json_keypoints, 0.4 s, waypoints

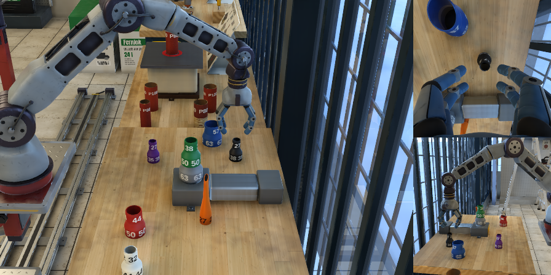R 927 213 126, 0 0 -100, 100 1 0, 56, tips 18 -36 147, 18 36 146, -18 36 147, -18 -36 146. Camera 831 -1172 896, 0 86 -50, 100 1 1
{"arm": {"points": [927.4, 213.5, 246.0, 889.6, 212.6, 126.0, 965.1, 213.3, 126.0], "thumb": [18.4, -36.0, 146.9], "index": [18.4, 35.6, 146.3], "middle": [-18.4, 35.8, 146.8], "ring": [-18.4, -35.5, 146.1]}}

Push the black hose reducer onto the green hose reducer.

{"arm": {"points": [932.1, 220.4, 227.3, 895.2, 220.5, 107.1, 970.6, 221.0, 107.6], "thumb": [18.3, -36.0, 147.0], "index": [18.4, 36.0, 146.3], "middle": [-18.4, 35.7, 146.8], "ring": [-18.4, -35.8, 146.1]}}
